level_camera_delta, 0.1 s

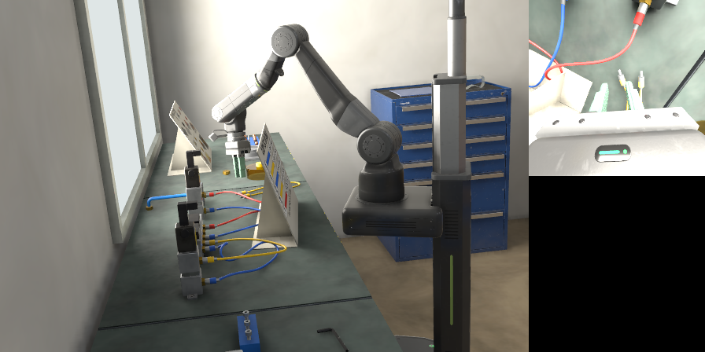R -136 583 2129, 3 98 -19, -46 18 87, 30. Base. Camera 678, -2 27 96, 100 8 0

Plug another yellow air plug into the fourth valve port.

R514513510507494501500 B500500500
